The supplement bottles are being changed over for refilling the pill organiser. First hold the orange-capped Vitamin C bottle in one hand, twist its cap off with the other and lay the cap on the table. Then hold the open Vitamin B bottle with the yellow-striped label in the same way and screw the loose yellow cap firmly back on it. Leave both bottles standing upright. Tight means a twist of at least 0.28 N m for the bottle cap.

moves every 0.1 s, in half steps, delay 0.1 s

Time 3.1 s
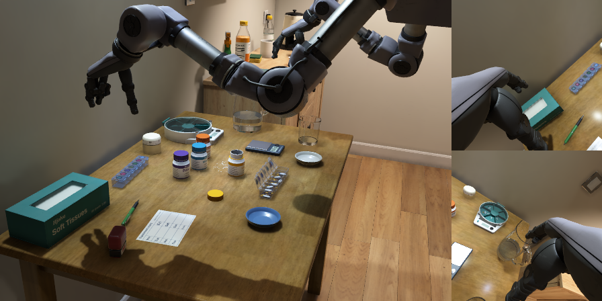C523 R568585669500600500413500550096t515488623i526605624m505606625r489540566l473537560e658575625 L443585518500600500587500450096t515512623i526395624m505394625r489460566l473463560e538565482

B458471474
B465476478
B475483484
B485489490
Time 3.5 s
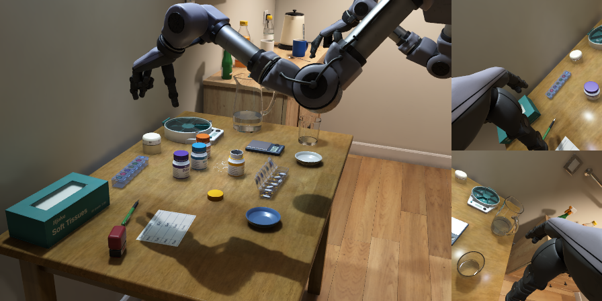C523 R598585674500600500417500556096t515488623i526605624m505606625r489540566l473537560e682575624 L463585532500600500583500444096t515512623i526395624m505394625r489460566l473463560e553565489

hold
hold
hold
hold
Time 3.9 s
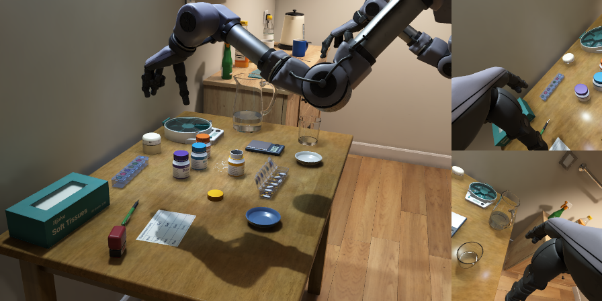C523 R602585675500600500418500557096t515488623i526605624m505606625r489540566l473537560e683575624 L465585534500600500582500443096t515512623i526395624m505394625r489460566l473463560e554565490

hold
hold
R455494482488502508500t500501500i500499500m500499500 L499492520500514500500t500499500i500501500m500501500
R411486463477502517500t500504501i500496501m500496500 L498484540500530500500t500496501i500504501m500504500
